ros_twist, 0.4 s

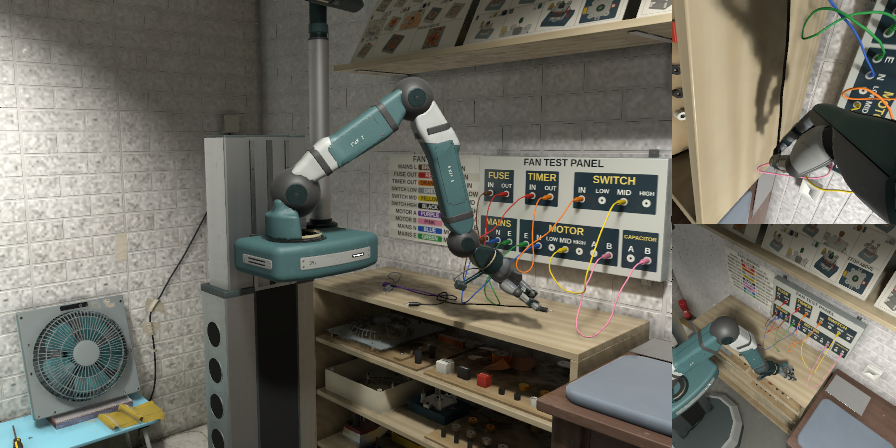R 407 454 61, 79 13 -60, -29 94 -19, 1, tips 15 35 124, 16 58 125, 7 45 64. Base. Camera 1157 -831 457, -75 65 -14, 66 75 -1

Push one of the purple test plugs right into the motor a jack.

twist: {linear: {x: 0.055, y: -0.003, z: 0.001}, angular: {x: 0.01, y: -0.01, z: -0.08}}
gripper: {position: 0.000}
thumb: {thumb_x: 0.000, thumb_y: 0.000, thumb_z: 0.000}
index: {index_x: 0.000, index_y: 0.000, index_z: 0.000}
middle: {middle_x: 0.000, middle_y: 0.000, middle_z: 0.000}
cmd_vel: {linear: {x: 0.000, y: 0.000}, angular: {z: 0.000}}
